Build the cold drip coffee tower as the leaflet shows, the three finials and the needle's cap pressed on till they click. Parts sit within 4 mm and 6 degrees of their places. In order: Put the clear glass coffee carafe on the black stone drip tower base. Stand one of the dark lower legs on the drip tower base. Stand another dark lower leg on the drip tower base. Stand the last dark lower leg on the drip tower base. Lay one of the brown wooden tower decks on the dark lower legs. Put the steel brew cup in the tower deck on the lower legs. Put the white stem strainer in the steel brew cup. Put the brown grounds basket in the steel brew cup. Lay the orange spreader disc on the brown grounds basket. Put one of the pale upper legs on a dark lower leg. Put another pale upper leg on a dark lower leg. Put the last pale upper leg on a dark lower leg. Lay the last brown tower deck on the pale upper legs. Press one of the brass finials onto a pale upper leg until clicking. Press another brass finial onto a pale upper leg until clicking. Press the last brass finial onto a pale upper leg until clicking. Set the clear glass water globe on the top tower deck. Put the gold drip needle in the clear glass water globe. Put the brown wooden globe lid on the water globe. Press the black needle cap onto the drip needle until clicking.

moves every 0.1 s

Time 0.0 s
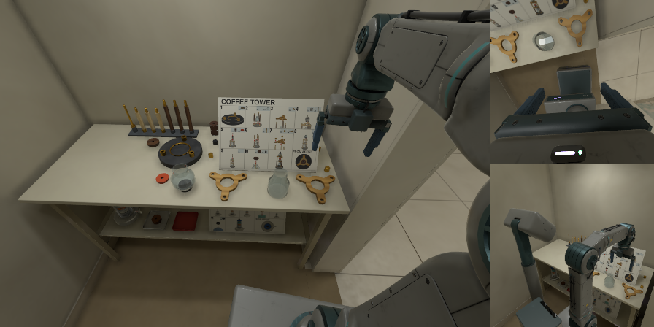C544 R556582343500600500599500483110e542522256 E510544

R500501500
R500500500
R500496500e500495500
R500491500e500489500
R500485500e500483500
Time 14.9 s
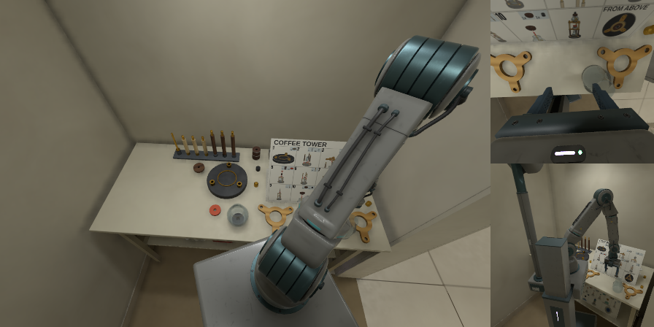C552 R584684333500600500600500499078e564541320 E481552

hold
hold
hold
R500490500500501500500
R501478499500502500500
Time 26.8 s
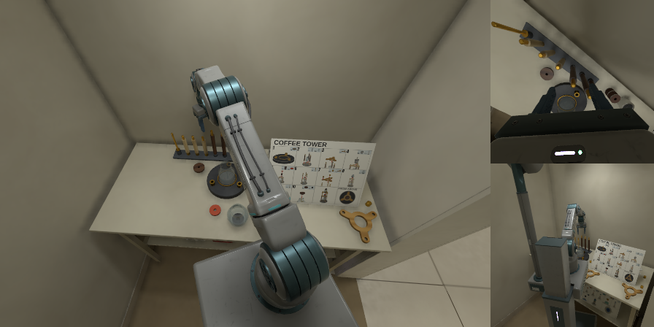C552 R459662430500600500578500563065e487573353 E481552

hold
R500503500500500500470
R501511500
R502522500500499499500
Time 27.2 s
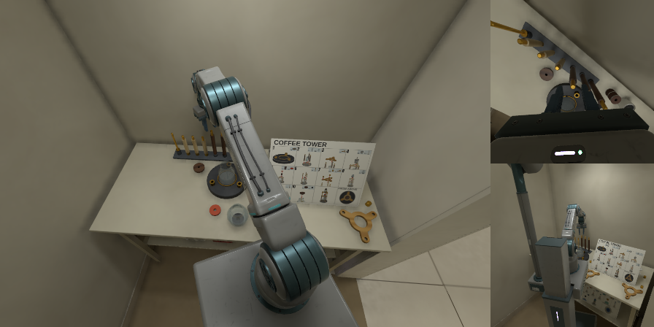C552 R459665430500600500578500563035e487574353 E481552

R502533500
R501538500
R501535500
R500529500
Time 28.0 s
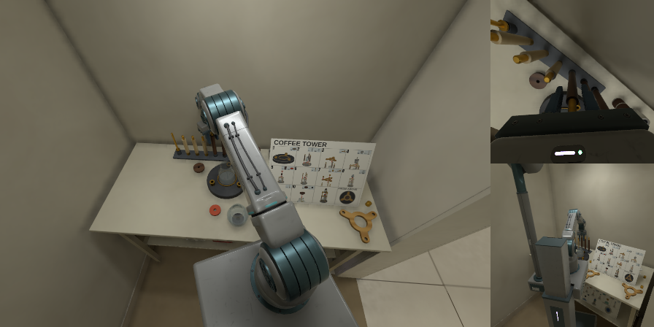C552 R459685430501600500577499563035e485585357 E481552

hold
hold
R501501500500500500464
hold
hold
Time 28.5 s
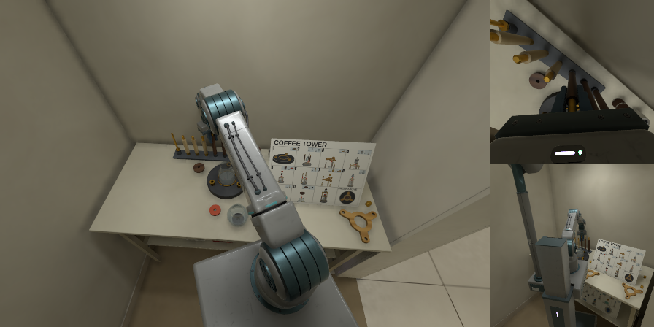C552 R459685430501600500577499564019e485585357 E481552

hold
R500495500
R500484500
R500470500
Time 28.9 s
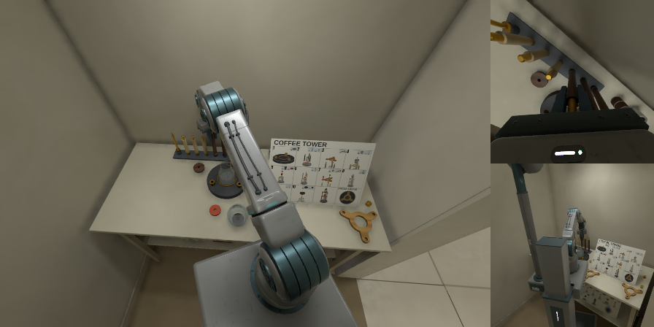C552 R459680430501600500577499563019e486583356 E481552

R500459499500501500500
R502455496
R504455492500502500500
R506463488
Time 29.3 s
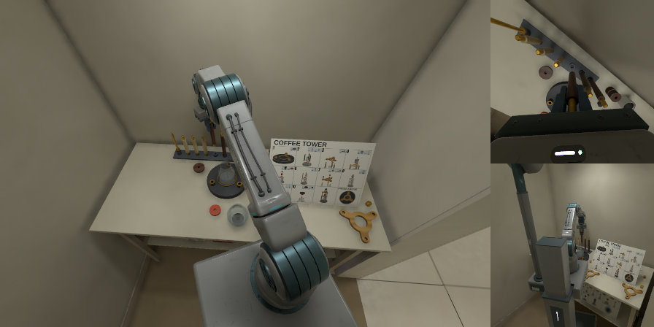C552 R460662428501600500579499562019e487572352 E481552

R508472484500501500500e503469482
R510483481500501500500
R512490479
R516497478499501500500
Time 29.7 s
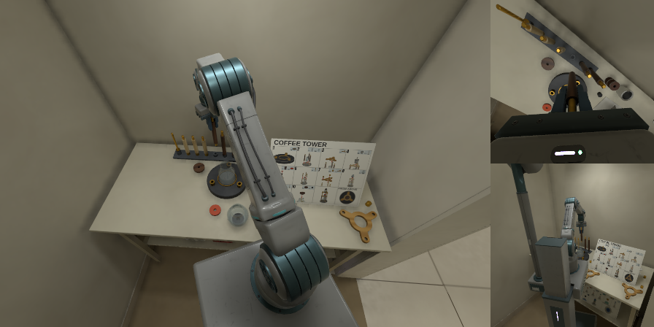C552 R465655420501600501579499561019e489560345 E481552

R519505477499502500500
R521514478
R522524481500501500500
R522530485500501500500
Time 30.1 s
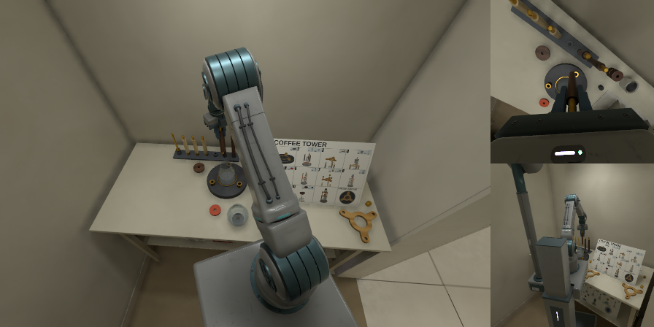C552 R473660412500600500580500559019e493553342 E481552

R519532489500502500500
R514529493
R508523496
R504516498
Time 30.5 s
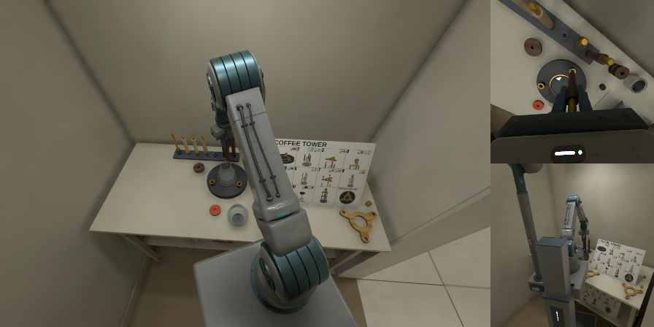C552 R479672408500600500581500558019e494556344 E481552

hold
hold
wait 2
R500501500
R500503500
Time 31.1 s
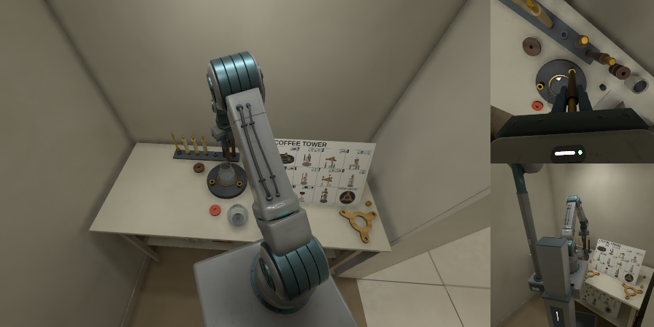C552 R479673408500600500581500558019e494556345 E481552

R500505500
R500507500
R500507500
R500507500
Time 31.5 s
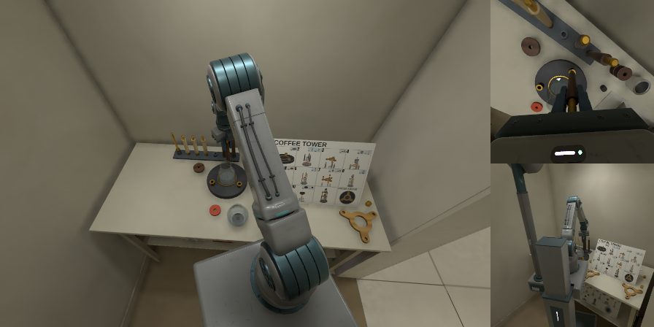C552 R479675408500600500581500558019e494558345 E481552

R500506500
R500506500
R500506500
R500506500
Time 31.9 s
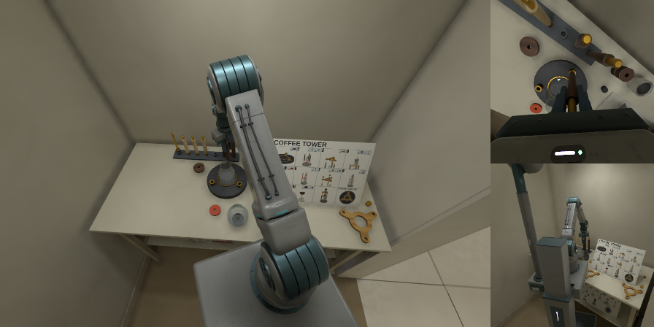C552 R479678408500600500581500558019e493559346 E481552

R500506500
R500506500
R500507500
R500507500
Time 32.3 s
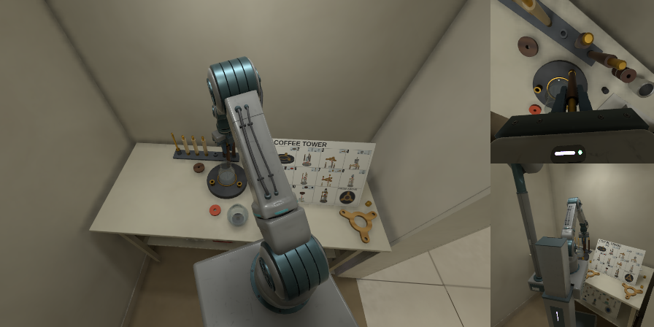C552 R479679408500600500581500558019e493560347 E481552

R500506500
R500501500
hold
hold
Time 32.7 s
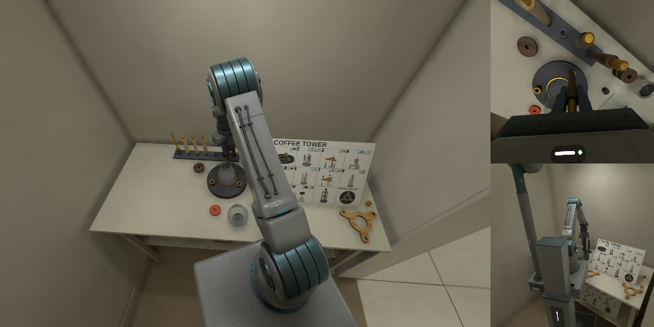C552 R479680409500600500581500558019e493561348 E481552

hold
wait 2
R500501500500500500517
hold
hold
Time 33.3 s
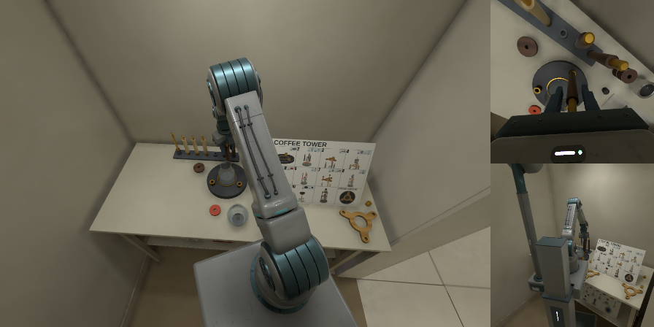C552 R479680409500600500581500558036e493561348 E481552

hold
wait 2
R501489500
R501476500
R500463500
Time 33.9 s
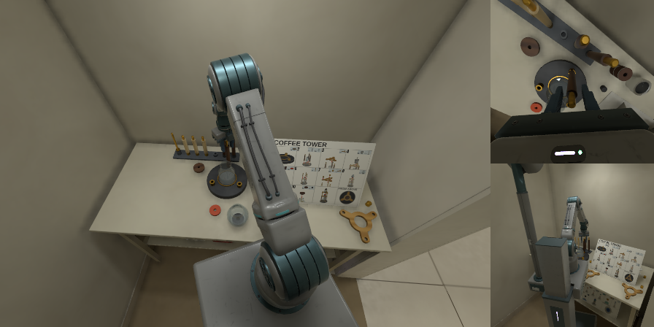C552 R479674409500600500581500558036e494558346 E481552

R500456500
R499452503500499500500
R498453506
R496460514499498500500
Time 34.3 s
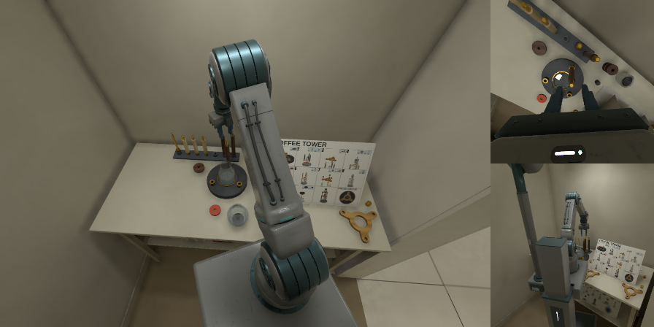C552 R478654410500600500581500559036e496549339 E481552

R495468521499498500500
R495481522
R495491520500499500500
R493500518
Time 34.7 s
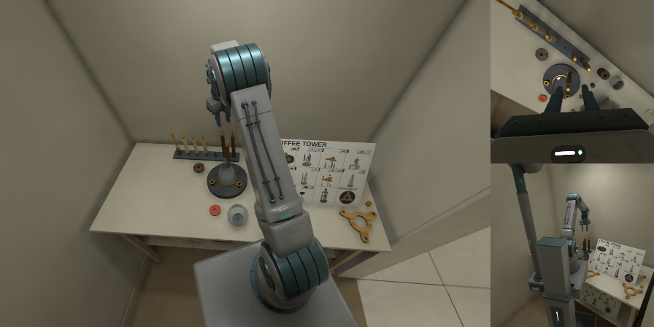C552 R476646418500600500580500560036e497551341 E481552

R492506518500499500500
R491514520500498500500
R492521520
R494527516500499500500
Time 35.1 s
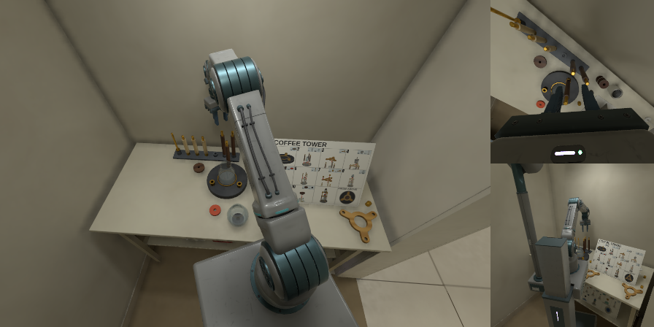C552 R473652427501600499578500562036e495560348 E481552

R497529510500499500500
R499526505
R500520503
R500512501
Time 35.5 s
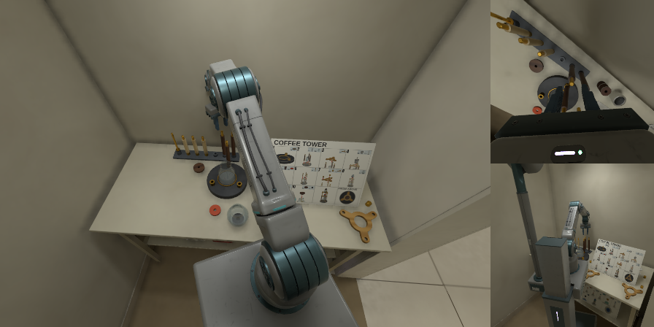C552 R472662429501600499578500563036e494567352 E481552

hold
hold
hold
R499511500501499500500
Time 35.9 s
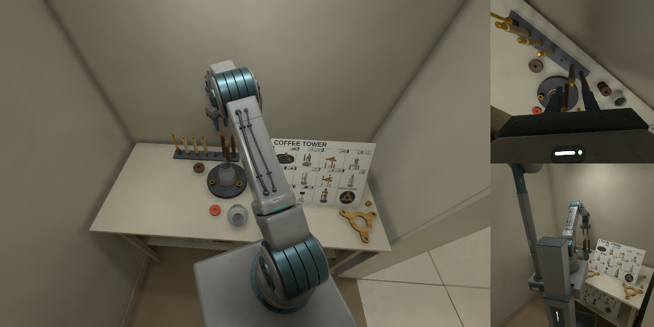C552 R472662429501600500578500563036e493568352 E481552

R499523500
R499534500
R500538501
R500536500
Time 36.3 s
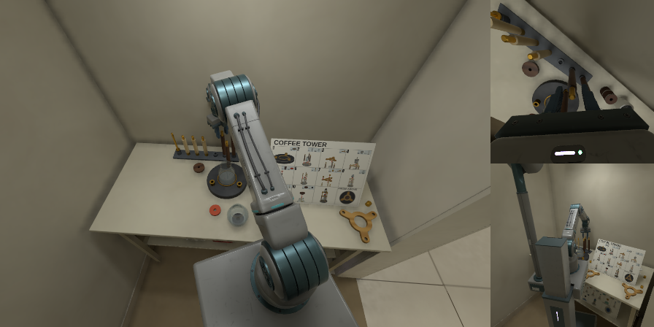C552 R472676429501600500577500563036e492574355 E481552

R500529500
R500521500
R500516500
R500509500
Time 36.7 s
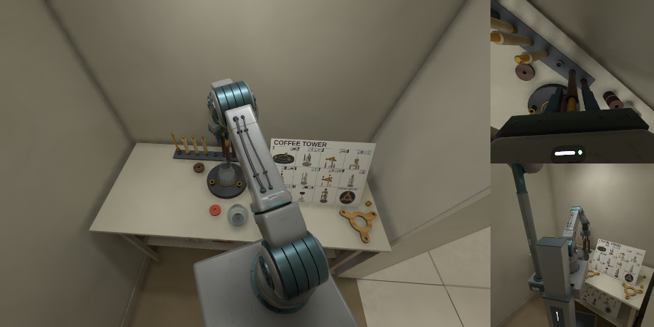C552 R472684429501600500577500563036e492579357 E481552

hold
hold
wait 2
R500501500500500500464
hold
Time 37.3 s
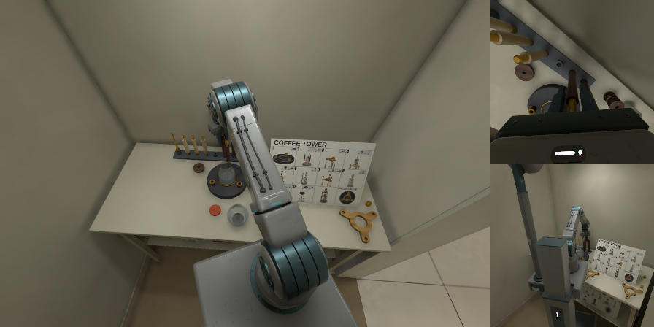C552 R472684429501600500577500563019e492579358 E481552

hold
hold
R501495500
R501484500
R500475499
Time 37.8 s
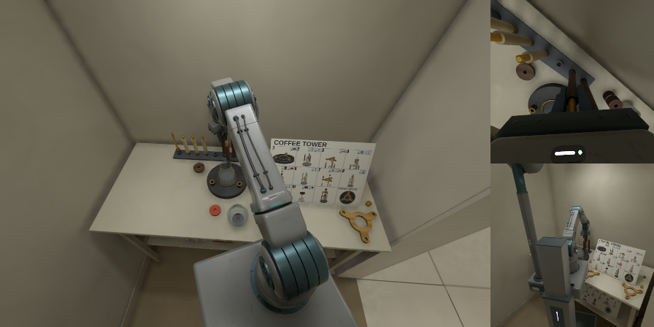C552 R472682429500600500577500563019e492577357 E481552

R499473498
R497474492500501500500
R495473483
R491472473500501500500
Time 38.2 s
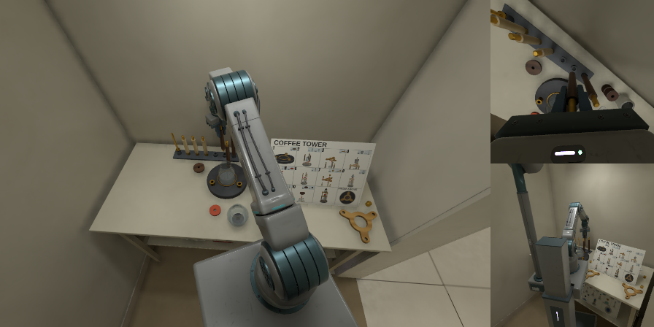C552 R471670426500600500578499563019e492568352 E481552

R488473463500502500500
R485478456
R484484452499502500500e491466466
R485492450499502500500
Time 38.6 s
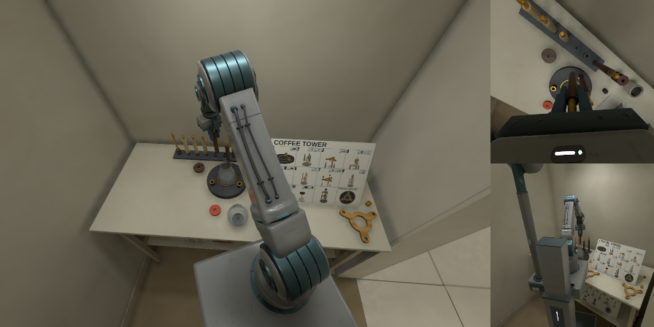C552 R465660409500600501579499561019e490553340 E481552

R487499449499502500500
R490506452
R493513458500501500500
R496520468500501500500
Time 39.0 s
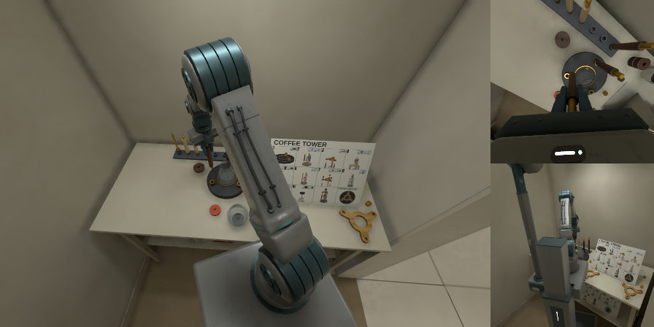C552 R461662389500600501581500559019e487545329 E481552

R499524478
R501524486499501500500
R501522493
R500515498
